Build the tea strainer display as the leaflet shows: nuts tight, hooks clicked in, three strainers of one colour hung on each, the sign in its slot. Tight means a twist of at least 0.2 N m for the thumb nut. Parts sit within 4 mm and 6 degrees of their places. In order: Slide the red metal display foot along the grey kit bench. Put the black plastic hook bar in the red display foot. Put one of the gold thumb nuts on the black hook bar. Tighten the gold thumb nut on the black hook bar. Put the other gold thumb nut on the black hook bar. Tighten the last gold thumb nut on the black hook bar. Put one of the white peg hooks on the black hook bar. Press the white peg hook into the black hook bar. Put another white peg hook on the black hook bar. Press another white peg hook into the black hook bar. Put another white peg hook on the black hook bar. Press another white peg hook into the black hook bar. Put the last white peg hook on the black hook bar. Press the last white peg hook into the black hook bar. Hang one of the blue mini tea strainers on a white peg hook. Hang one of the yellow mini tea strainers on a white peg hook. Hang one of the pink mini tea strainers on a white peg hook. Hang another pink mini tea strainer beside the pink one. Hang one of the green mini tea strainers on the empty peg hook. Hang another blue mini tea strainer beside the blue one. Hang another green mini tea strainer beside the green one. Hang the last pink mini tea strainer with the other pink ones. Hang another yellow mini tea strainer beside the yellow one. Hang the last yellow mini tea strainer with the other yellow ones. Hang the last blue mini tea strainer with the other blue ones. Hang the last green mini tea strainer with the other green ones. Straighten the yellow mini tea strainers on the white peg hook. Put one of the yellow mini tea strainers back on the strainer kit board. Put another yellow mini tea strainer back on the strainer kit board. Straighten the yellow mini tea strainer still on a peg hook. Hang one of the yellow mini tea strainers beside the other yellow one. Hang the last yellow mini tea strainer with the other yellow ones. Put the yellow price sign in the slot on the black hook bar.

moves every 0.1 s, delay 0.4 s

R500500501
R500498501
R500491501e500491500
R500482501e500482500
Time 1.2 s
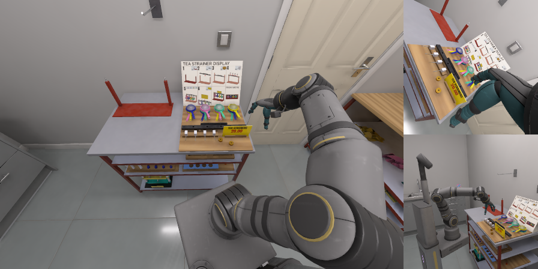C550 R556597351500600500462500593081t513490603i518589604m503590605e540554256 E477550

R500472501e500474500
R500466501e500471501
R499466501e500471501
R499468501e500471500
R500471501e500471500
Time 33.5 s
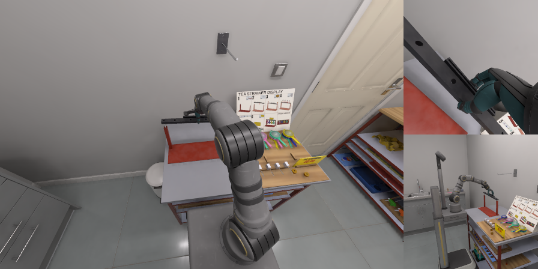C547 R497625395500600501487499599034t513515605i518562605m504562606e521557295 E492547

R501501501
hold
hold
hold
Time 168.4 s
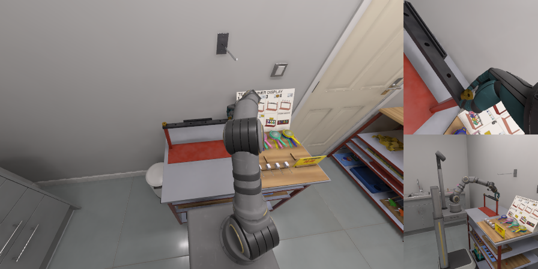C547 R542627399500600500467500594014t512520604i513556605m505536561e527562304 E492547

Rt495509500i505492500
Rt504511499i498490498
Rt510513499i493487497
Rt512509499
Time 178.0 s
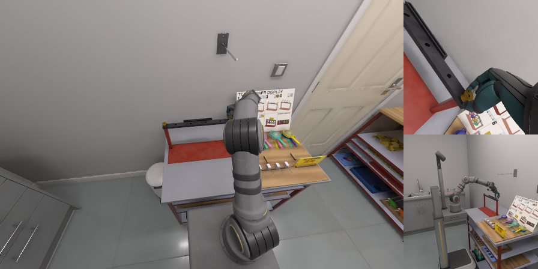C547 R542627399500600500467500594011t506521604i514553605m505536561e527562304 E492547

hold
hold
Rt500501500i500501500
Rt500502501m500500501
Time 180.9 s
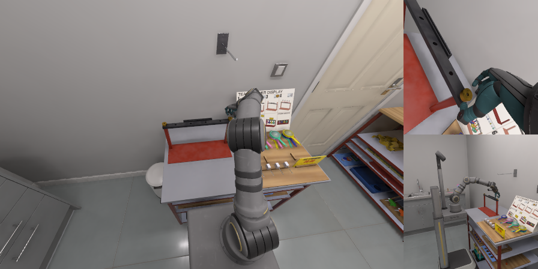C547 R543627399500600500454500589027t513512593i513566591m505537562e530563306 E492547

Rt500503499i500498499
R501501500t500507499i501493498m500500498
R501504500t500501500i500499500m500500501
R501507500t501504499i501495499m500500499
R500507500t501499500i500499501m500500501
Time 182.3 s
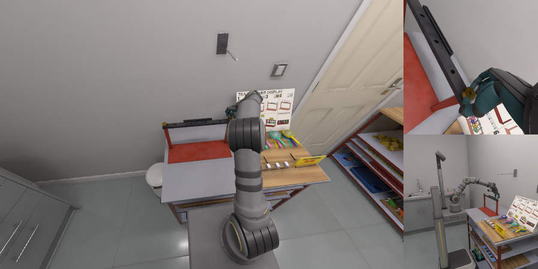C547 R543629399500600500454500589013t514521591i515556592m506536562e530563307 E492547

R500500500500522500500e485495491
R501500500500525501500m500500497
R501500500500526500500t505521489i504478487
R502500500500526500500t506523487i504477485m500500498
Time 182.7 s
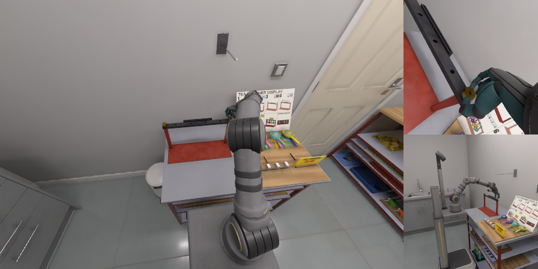C547 R543629399500600500457500590012t514522591i516555592m506537558e529563307 E492547

R502500500500526500500i504478485m500500498
R502501500500526500500t508522488i504478486
R502501500500526500500t508521488i503479486m500501498
R502500500500525500500
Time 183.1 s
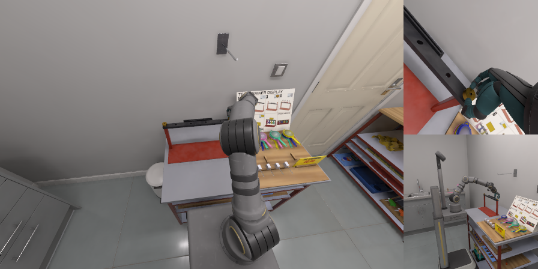C547 R543629399500600499482501598011t510522591i515555592m506537555e525562304 E492547

R502500500500518500500t509520489i503480487
Ri502480488
hold
R502500500500502500500
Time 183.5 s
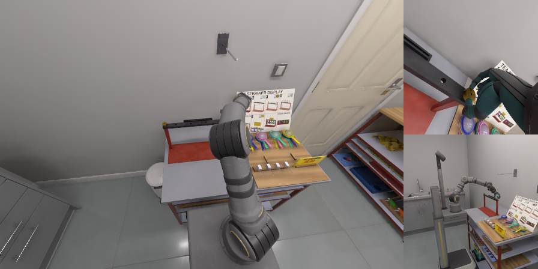C547 R543629399500600500509501600011t509523591i516555592m506537553e519562302 E492547

Rt510519489
hold
Rt506510496i501489495
Rt499500500i500499500
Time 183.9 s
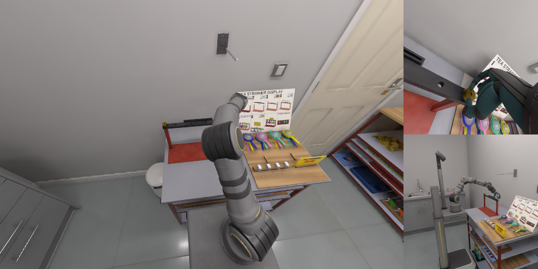C547 R543629399500600500521500598011t509523591i516555592m506538553e515564301 E492547

Rt499499500i500501500
Rt499498500i499502500
Rt500497500i500502500
Rt500497500i500503500
R500500500t501493500i499507499m500499504
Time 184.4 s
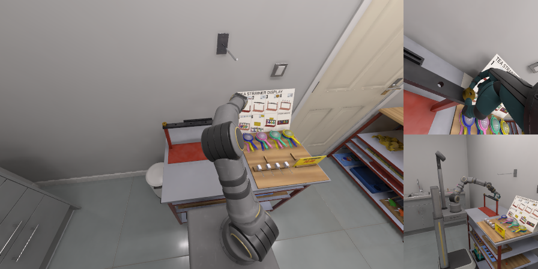C547 R543629399500600500521500598011t510523591i517555592m506538553e514564301 E492547

Rt503496499i498506499m500499506
Rt504498499i498504499m500498506
Rm500500505
Ri499500500m500500504
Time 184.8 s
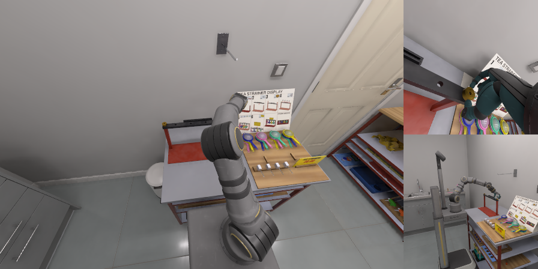C547 R543629399500600500522500598016t509519591i516558592m506538553e514564302 E492547

Rt501500500
Rt501500500
hold
hold
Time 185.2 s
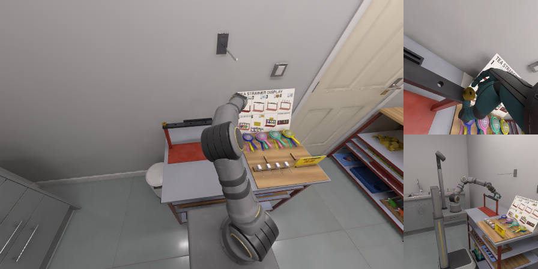C547 R543629399500600500522500598021t512516590i514563591m506536560e514564301 E492547

R500491500e496501499
R500480500m500500501
R500466500
R501456500
R501457500
R501464500
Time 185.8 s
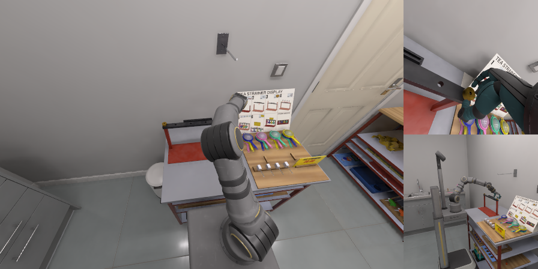C547 R543629399500600500522500598021t513516590i514563591m506536562e514564301 E492547

R500478500
hold
R501496501
hold
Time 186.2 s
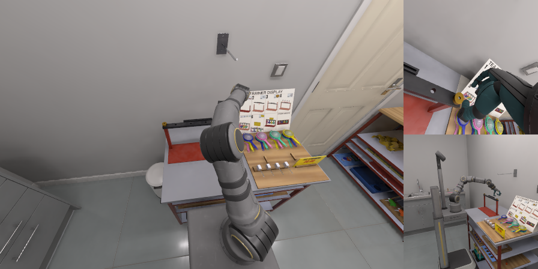C547 R543617399500600500522500598021t513516590i514563591m506536563e514562300 E492547

hold
hold
Rt500500501i500501502
Rt501496506i500506508m499501509
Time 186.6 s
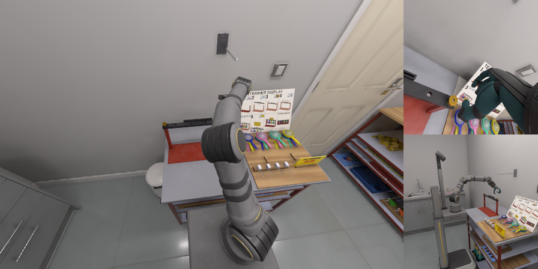C547 R543611399500600500522500598021t513516590i514563591m506536563e514562299 E492547

Rt501487513i501516513m498509527
Rt500478512i502521511m498533540
Rt501477507i504517505m499551533
Rt499485501m500540517
Rt499493499i503504499m500525502
Rm500511499
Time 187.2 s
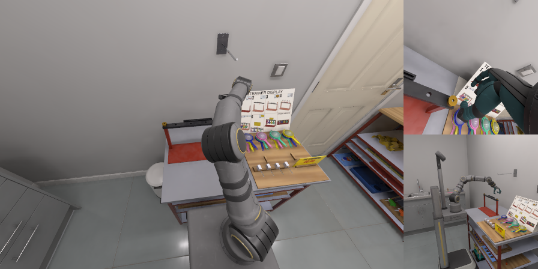C547 R543611399500600500522500598029t514512596i513570600m505536572e515562299 E492547

Rm500507500
Ri500501500
hold
hold
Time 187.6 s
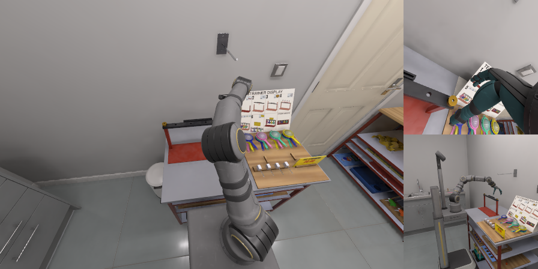C547 R543611399500600500522500598081t514490603i517587605m504583605e515562299 E492547

hold
R503500500500500499500
R513502500500501496500
R532506500500503490500e504501504
R557511498500505482500e510501507
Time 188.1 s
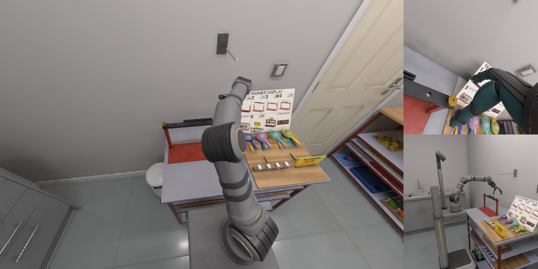C547 R543611399500600500522500598081t513490603i518589604m504590605e515562299 E492547

R582514496499505474500e517500509
R601514492499504466500e522500511
R613511489497500461500e527500512
R616509486496495457500e530500511
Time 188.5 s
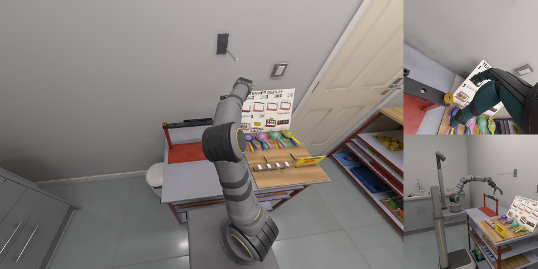C547 R549612399505600500523499597081t513490603i518589604m504590605e515562300 E492547

R610506484494489457500e533500510
R598506485492483458500e534500507
R581508487491477462500
R563511490490474468500
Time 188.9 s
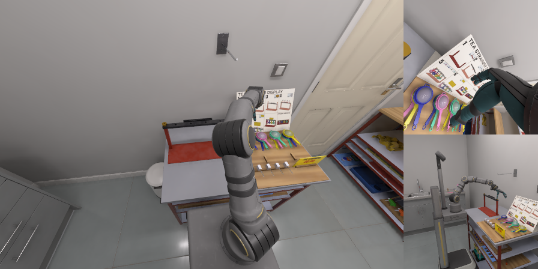C547 R580616396539592497525492596081t513490603i518589604m504590605e521562303 E492547

R545515491490472475500e530500501
R530516492491474481500e526500499
R518516494492477487500e521499498
R509513495494483492500
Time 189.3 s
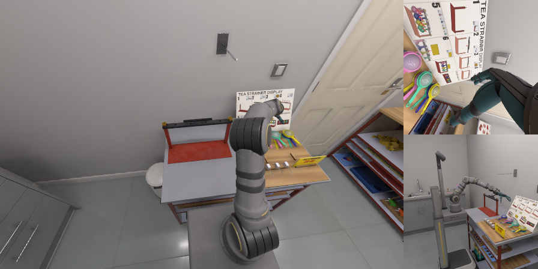C547 R612618392575566501504494600081t513490603i518589604m504590605e531562305 E492547

R505509497496489495500
hold
hold
hold
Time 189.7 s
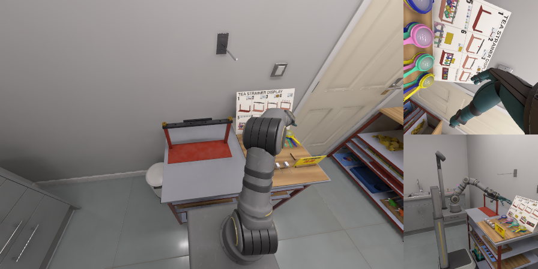C547 R622622390585550517477505597081t513490603i518589604m504590605e540562306 E492547

hold
R500500500
R500502499499497499500
R501506497497493498500
